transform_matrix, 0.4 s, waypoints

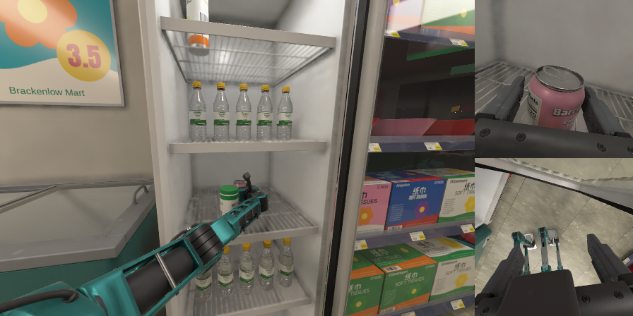R 483 -226 204, 0 0 -100, 0 -100 0, 94. L 738 474 82, 55 84 -6, 84 -55 0, 82. Camera 117 53 359, 81 56 -17, 57 -82 0
right matrix: 1.000 -0.001 0.000 0.483 -0.001 -1.000 0.000 -0.226 0.000 0.000 -1.000 0.204; gripper: 0.094
left matrix: 0.034 0.837 0.547 0.738 0.053 -0.548 0.835 0.474 0.998 0.001 -0.063 0.082; gripper: 0.082

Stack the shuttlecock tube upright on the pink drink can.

left matrix: 0.034 0.837 0.547 0.736 0.054 -0.548 0.835 0.472 0.998 0.001 -0.064 0.083; gripper: 0.094
